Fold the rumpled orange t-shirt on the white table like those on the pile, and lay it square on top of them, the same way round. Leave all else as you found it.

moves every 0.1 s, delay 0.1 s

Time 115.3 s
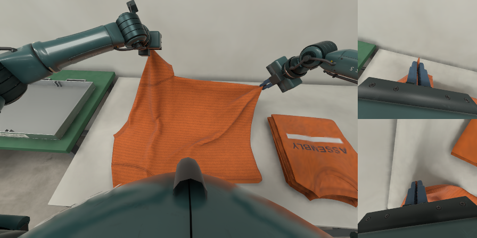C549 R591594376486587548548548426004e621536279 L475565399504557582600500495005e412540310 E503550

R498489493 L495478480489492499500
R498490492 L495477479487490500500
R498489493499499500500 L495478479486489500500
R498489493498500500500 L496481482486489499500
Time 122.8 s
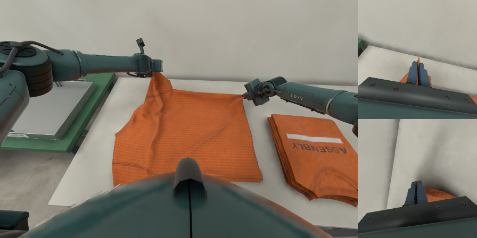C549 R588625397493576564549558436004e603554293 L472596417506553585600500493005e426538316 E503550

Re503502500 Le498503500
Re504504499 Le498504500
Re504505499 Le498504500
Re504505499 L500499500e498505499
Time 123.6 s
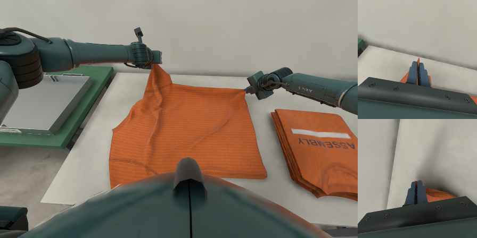C549 R588614397493576564549558435004e606547292 L472586417506553585600500493005e424532315 E503550

Re504510498 Le498508498
Re504510498 Le498508498
Re504509498 Le498508498
R500499501e503510498 Le499508498
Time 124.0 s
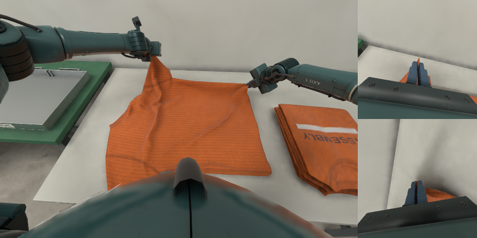C549 R588606397493577564549558435004e608543292 L472578417506553585600499493005e423527314 E503550

Re503511498 Le498509497
Re503512498 Le498510497
Re503512498 Le499510498
Re502511499 Le499510498
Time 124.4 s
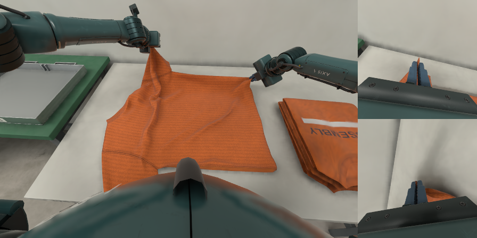C549 R588597397493577564549558435004e610539291 L472569417506553585600499493005e423522314 E503550

R500500501e502510499 Le499509498
Re501510499 Le500509498
Re502511499 L501500500e500510498
Re501511499 Le500510498
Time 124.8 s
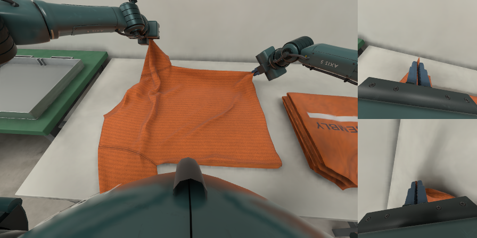C549 R588590397493577564549558435004e611536290 L472561417506553585600499493005e422519313 E503550

Re501510499 Le500510498
Re501510499 L500501500e500510498
R500501500e500510499 L500501500500501501500e500509498
Re500507500 Le500506498
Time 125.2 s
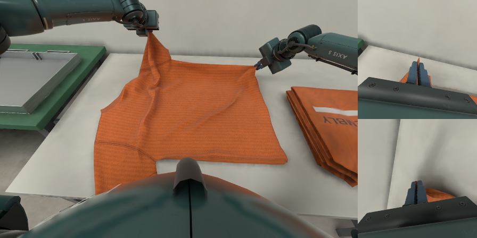C549 R588583397493577564549558435004e611534290 L472555417506553585600499493005e423516312 E503550

L500500500500500500500
R500501500e500502500 Le500502499
Re500502500
hold
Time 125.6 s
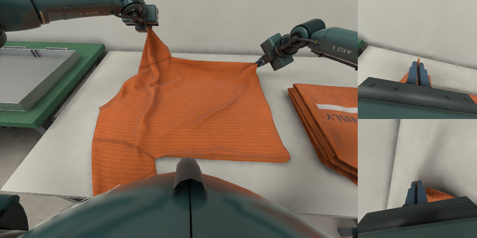C549 R588580397493577564549558435004e611532290 L472551417506553585600500493005e423514312 E503550

hold
hold
hold
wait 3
R498500501 L497500499 B500500499
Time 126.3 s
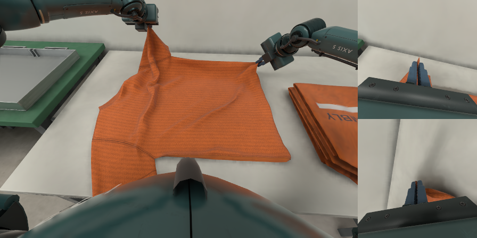C549 R588579397493577564549558435004e611532289 L472551417506553585600500493005e423514312 E503550

R494500502500499500500 L493500497500499500500 B501500496
R490500502500498500500 L488500495500498500500 B502500492
R486500503500498500500 L484500494500498500500 B503500488
R481500504500497500500 L479499492500497500500 B504501484
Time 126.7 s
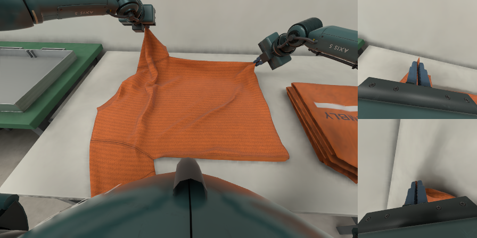C549 R585579398492577564550558436004e610532291 L468551416505553585600500494005e420514310 E503550

R477500505500496500500 L477499490500496500500 B506501482
R475501505500496500500 L474500489500496500500 B507501480
R474501505500496500500 L473501488500496500500 B507500479
R474500504501496500500 L472500486500495500500 B506500478
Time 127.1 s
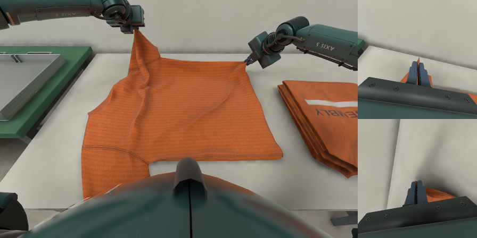C549 R575580400489577563554558439004e605532294 L458551411500553585600500500005e412513306 E503550

R474499503501495501500 L472499486500495500500e480496487 B506500478
R475500503500495501500 L474500487500496500500e482495487 B506501479
R477500503500496500500 L476501488500497500500 B506501481
R479501502500497500500 L479501489500497500500 B505501483
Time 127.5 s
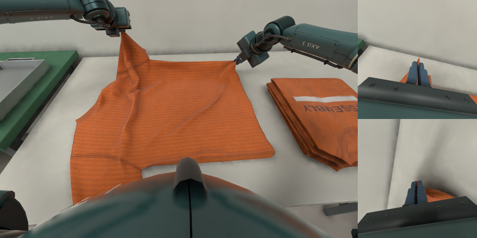C549 R564580402484577562557558443004e601532298 L447551405495553585600499506005e403512301 E503550

R483500501500498500500 L484500490500497500500 B504500486
R488500501500498500500 L489499493 B503500490
R493500501 L492499496499499501500 B502500494
R496500500 L496500498
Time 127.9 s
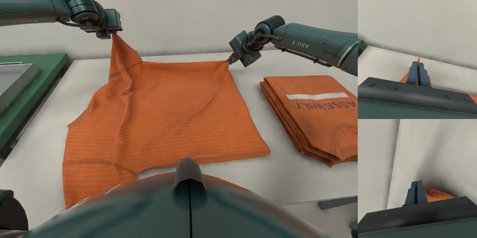C549 R558580402483577562560558445004e598533299 L440551402492553585600500509005e398513298 E503550

L499500499500499500500
hold
hold
hold
R500500500 L500500500
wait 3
R500503502 L500504504499500500500
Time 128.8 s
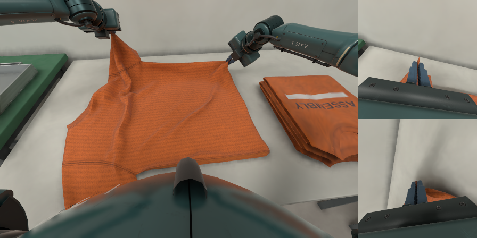C549 R557580402483577562560558445004e597533300 L440551402491553584599500510005e397513298 E503550

R500506503 L499510509
R499510505 L499516514498500500500
R499511506 L498519516497500500500
R500512506 L499521517497500499500
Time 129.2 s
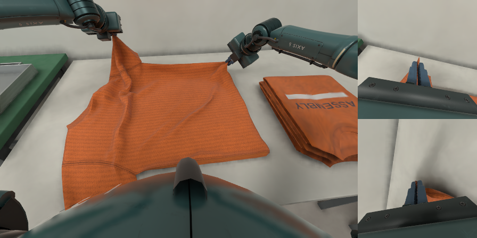C549 R557582403483577562560558445004e596534300 L439555405491555583599500511005e399514300 E503550

R500511506 L499522517497500499500
R500510505 L499522516497500500500
R500509505 L499522515497500500500
R500508504 L499523515
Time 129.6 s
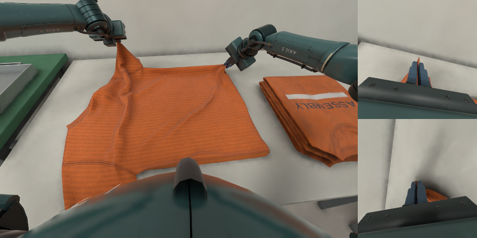C549 R557586406483577562560558445004e593537302 L439564412491559581599500511005e405519305 E503550

R500507503 L499524515498500499500
R501507502 L498524514497500500500e516510510
R501506502 L499523513497500500500
R500506502 L499524513
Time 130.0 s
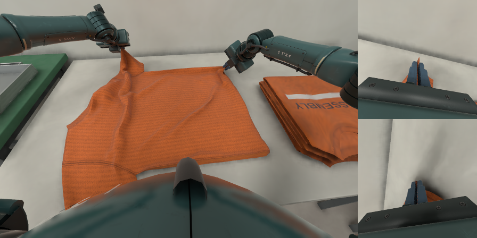C549 R557590407483577562560558445004e592539303 L438574418492562578599500511005e411524309 E503550

R500506502 L499526512498500499500
R500505502 L499526512498500499500
R501505502 L500525511498500500500
R501504501 L500525511498500500500
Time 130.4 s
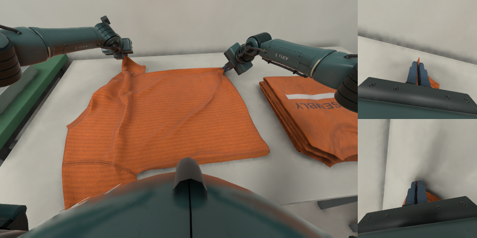C549 R557592408483577562560558445004e590540303 L438583423492564576599500511005e418531313 E503550

R501504501 L500524510498500500500
L499520508498500500500
R500502500 L499514505
L500507502
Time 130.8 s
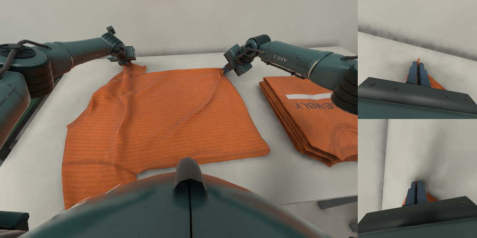C549 R558593409482577562560558445004e590541303 L438594428492567574599500510005e427540316 E503550

hold
hold
L499502500499500500540
L499502500499499500540
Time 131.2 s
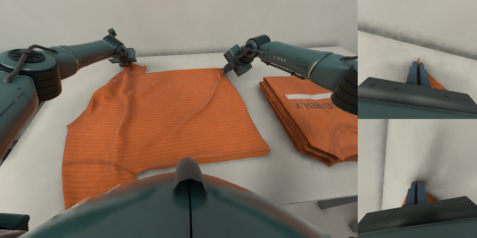C549 R558594409482577562560558445004e590542303 L438596428492567574599500510005e428542316 E503550

L500502500500499500540
L501501500500500500536
hold
hold
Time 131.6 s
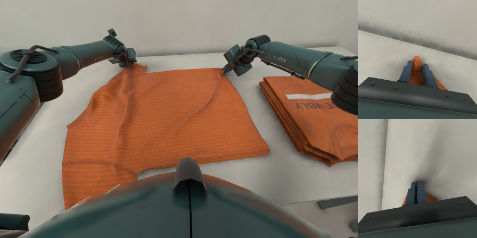C549 R558594409482577562560558445004e590542304 L438596428492567574599500511032e429542316 E503550

hold
R500500500500499500500
hold
hold
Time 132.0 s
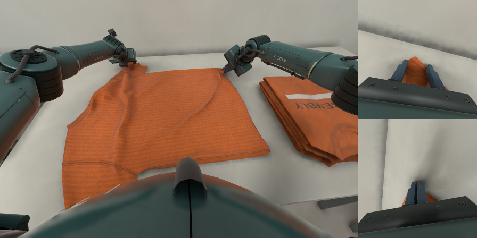C549 R558593409482577562560558445004e590542303 L438596428492567574599500511050e429542316 E503550

hold
L500492499
L500482497500500500505
L500472494
